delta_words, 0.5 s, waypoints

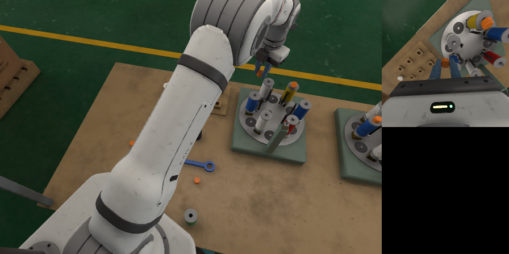R 242 594 575, -1 100 0, 70 0 -71, 21. Base. Camera 1605, -1 86 51, 100 1 0

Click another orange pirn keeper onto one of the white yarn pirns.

R right 45 down 22 away 5 cw 1 close 21 B499500501
